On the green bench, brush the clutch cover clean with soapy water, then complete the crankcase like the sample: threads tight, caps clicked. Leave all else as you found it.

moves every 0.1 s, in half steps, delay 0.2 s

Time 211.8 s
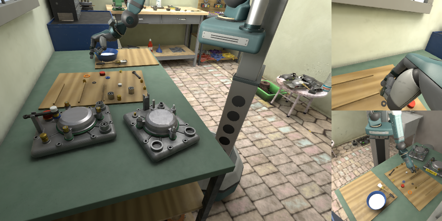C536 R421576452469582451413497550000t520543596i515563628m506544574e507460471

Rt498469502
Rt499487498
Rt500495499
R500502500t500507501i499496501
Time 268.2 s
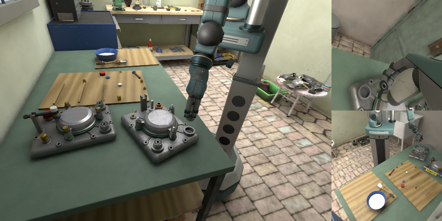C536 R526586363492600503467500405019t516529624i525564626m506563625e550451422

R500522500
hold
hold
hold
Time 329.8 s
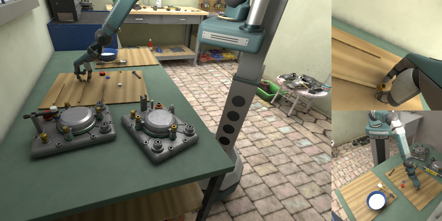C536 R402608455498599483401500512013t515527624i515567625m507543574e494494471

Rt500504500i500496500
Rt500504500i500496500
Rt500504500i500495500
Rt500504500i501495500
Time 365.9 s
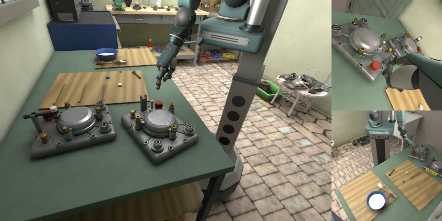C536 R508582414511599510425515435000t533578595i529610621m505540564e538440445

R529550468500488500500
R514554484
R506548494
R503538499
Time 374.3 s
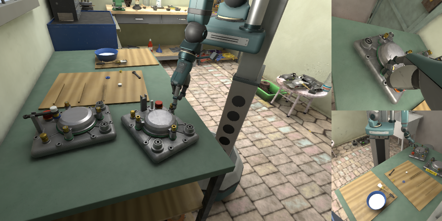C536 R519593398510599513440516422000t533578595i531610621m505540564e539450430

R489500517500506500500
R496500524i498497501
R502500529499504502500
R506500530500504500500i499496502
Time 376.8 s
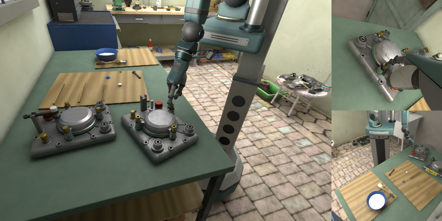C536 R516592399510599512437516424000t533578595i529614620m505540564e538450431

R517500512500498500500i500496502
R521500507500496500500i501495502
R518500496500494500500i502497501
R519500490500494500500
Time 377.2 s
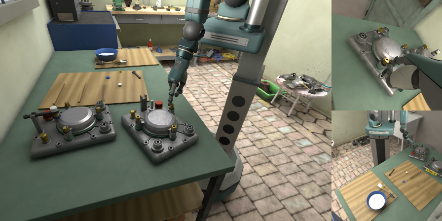C536 R518592403510599512436516425000t533578595i527612621m505540564e538449432

R513500481500494500500i503499500
R506500477500494500500i502500500
R497500478
R490500481i501502499
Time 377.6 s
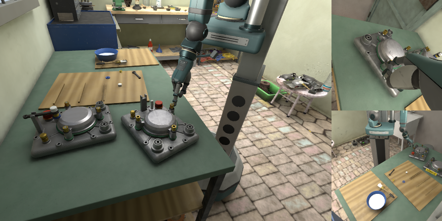C536 R521592402510599512438516423000t533578595i529608622m505540564e539449431

R483500488500502500500i500502499
R481500495500504500500i499502499
R480498501500504500500i498503499
R483498511500506500500
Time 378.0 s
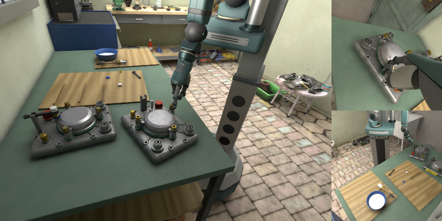C536 R519593398510599513439516422000t533578595i531608622m505540564e539450430

R487498519500506500500i497501500
R496500524500506500500i497499501
R505500523i498497501
R512500521i499496501
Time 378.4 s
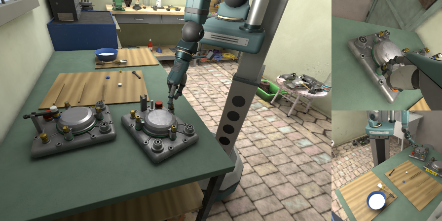C536 R516592399510599512437516424000t533578595i529613620m505540564e538450431

R516500514500498500500
R521500507500496500500i501497501
R518500496500494500500i502499501
R517500489500494500500
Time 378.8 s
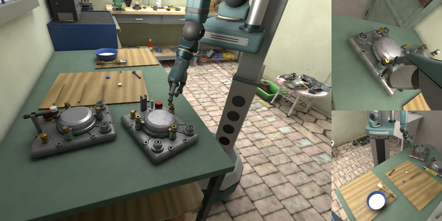C536 R518592403510599512436516425000t533578595i527610621m505540564e538449432

R511500483500494500500
R503500480i501501499
R495500479
R488500481
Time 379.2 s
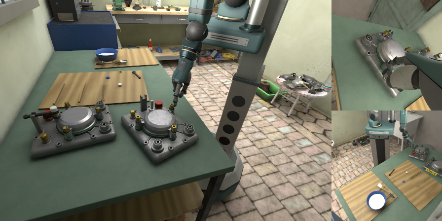C536 R521592402510599513439516422000t533578595i529608622m505540564e539449431

R484500486i500505498
R479498493500504500500
R480498503
R483500513500506500500i498503499
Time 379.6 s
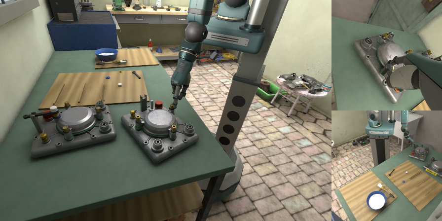C536 R520592398509599513440516422000t533578595i530607622m505540564e539450430

R489500519500506500500i498501500
R496500522500506500500i499501500
R505500523
R510500520i500498501
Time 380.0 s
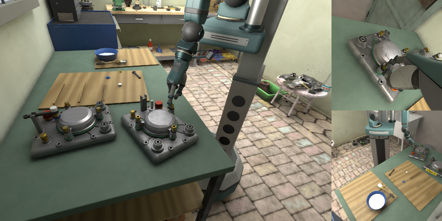C536 R516592399510599512437516424000t533578595i529614619m505540564e538450431

R516500514500498500500
R521500507500496500500i501496502
R518498496500494500500i501496502
R517500487500494500500
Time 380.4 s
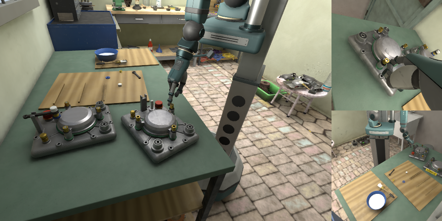C536 R518592403510599512436516425000t533578595i527613620m505540564e537449432

R513500481500494500500i503499501
R506500479500496500500i502500500
R495500479
R488500479
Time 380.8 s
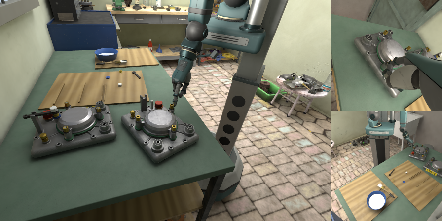C536 R521592402510599512439516423000t533578595i528608623m505540564e539449431

R484500486
R481498493500502500500i499502499
R480498503500506500500i498502499
R483500513i497503499
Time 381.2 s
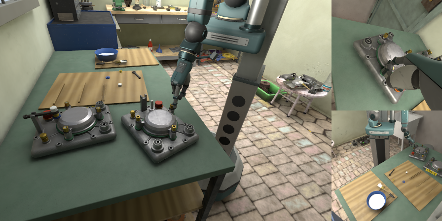C536 R519592398510599513440516422000t533578595i531607623m505540564e539450430

R488500521500506500500i497501499
R495500526500506500500i496499500
R504500525
R512500521
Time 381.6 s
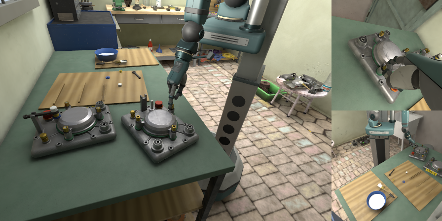C536 R516592399510599512437516424000t533578595i530613620m505540564e538450431

R516500514
R519500507500496500500i501498501
R518500498i502499501
R517500489500494500500
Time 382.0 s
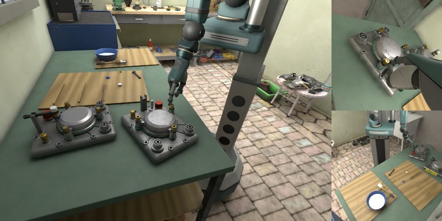C536 R518592403510599512436516425000t533578595i527611621m505540564e538449432

R513500481500494500500
R506498479500494500500i502501499
R495498479
R488500481
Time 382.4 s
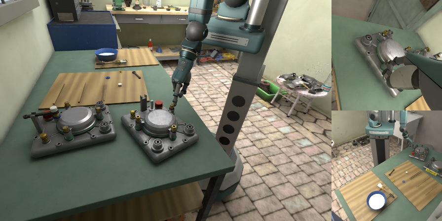C536 R521592402510599512439516423000t533578595i528608622m505540564e539449431

R485500488500502500500i500502499
R481500493500504500500
R480500503500506500500i498502500
R483500513500506500500
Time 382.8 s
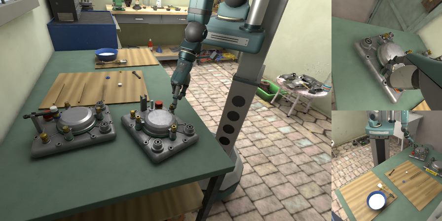C536 R519592398510599513440516422000t533578595i531609621m505540564e539449430

R489498519
R496498522500504500500i498498501
R503500527500504500500
R507500528500504500500
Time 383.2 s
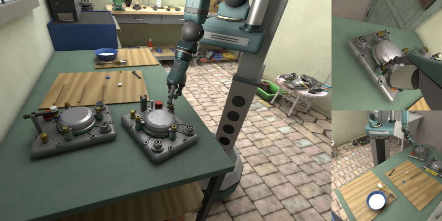C536 R516592399510599512437516424000t533578595i529613620m505540564e538449431

R506500519i500497501
Ri501499500
hold
hold
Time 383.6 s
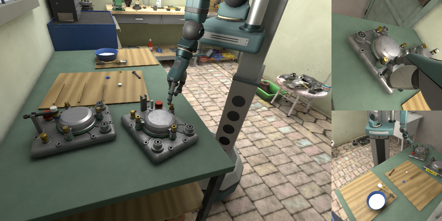C536 R517592404510599512435516426000t533578595i528610621m505540564e537449433

hold
R510500497500498500500
R518500492500494500500
R521500488500494500500
R517500487500494500500
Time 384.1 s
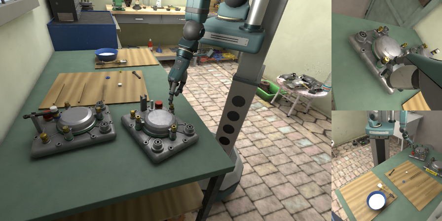C536 R518592404510599512436516425000t533578595i529610621m505540564e537449432

R511500483500494500500
R506500479i502502499
R495500477
R488498481i501504499
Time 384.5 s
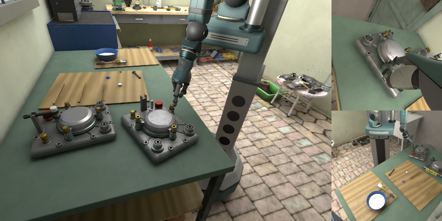C536 R521592401510599513439516422000t533578595i528607622m505540564e539449431

R483498488
R482500496500502500500i499502499
R482500504500504500500
R483500511500506500500i498500500
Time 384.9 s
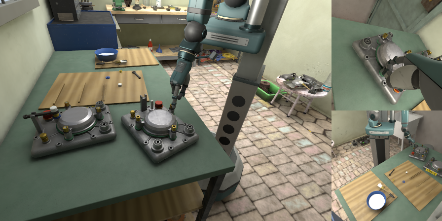C536 R519592398510599513439516422000t533578595i531611621m505540564e539449430

R489500517500506500500i498499501
R496500522
R505500521500502500500i499497501
R512500519
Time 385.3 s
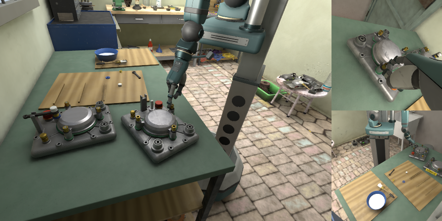C536 R516592400510599512437516424000t533578595i529613620m505540564e538449431

R517500512i500496502
R519500507500498500500i501497501
R518500496500494500500
R517500489500494500500
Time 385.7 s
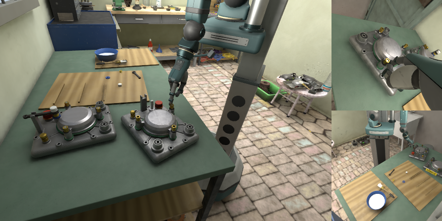C536 R518592403510599512436516425000t533578595i526610621m505540564e538449432

R512498483500494500500i502500500
R505500481500496500500i501502500
R495500479i501503499
R490500481i500503499
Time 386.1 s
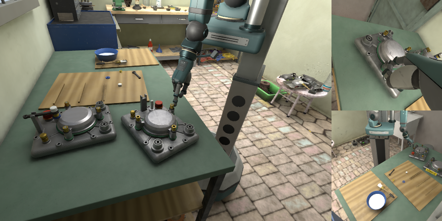C536 R521592401510599513439516422000t533578595i528607622m505540564e539449431

R484498486
R479498493499502502500i499505498
R480500503500506500500i499505498
R483500513500506500500i498503499
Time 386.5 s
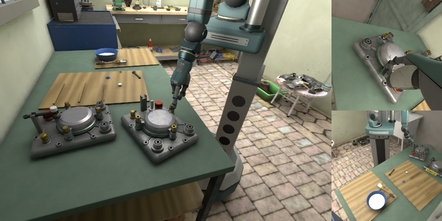C536 R519592398510599513440516422000t533578595i530608622m505540564e540449430

R489500519500506500500
R496500522i498499500
R505500521500504500500i499498501
R510500519i500497501
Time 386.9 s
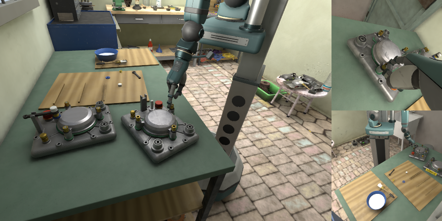C536 R516592400510599512437516424000t533578595i529614620m505540564e538449431

R517500512500498500500i501496502
R519500507i501495502
R518498496500496500500
R517500489500494500500i503498500
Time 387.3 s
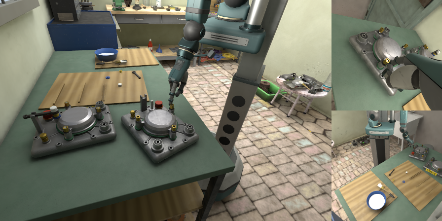C536 R518592403510599512436516425000t533578595i526611621m505540564e538449432

R513500481500492500500i503499500
R506500479i501501500
R497500480
R490500481i500503499
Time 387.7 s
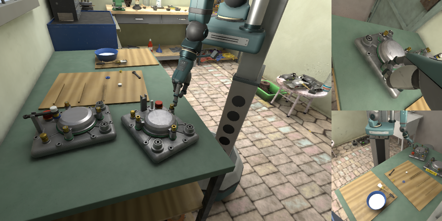C536 R521592401510599513439516422000t533578595i529607622m505540564e539449431

R485500488
R481498493500502500500i499503499
R480498503500506500500i499504498
R481500512i498503499
